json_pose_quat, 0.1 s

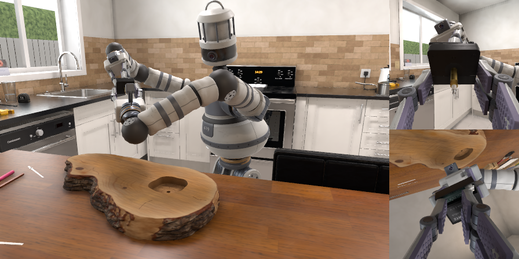R 464 94 254, 15 89 -44, -86 33 40, 19. L 461 129 227, -16 -93 32, -99 17 0, 55. Camera 701 1054 344, -45 -86 -25, -88 47 0
{"right": {"position": [0.464, 0.094, 0.254], "rotation": [0.317, -0.389, 0.753, 0.426], "gripper": 0.019}, "left": {"position": [0.461, 0.129, 0.227], "rotation": [0.620, 0.376, -0.448, 0.523], "gripper": 0.055}}

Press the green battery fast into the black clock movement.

{"right": {"position": [0.463, 0.100, 0.249], "rotation": [0.330, -0.389, 0.753, 0.416]}, "left": {"position": [0.459, 0.123, 0.231], "rotation": [0.622, 0.371, -0.449, 0.523], "gripper": 0.046}}
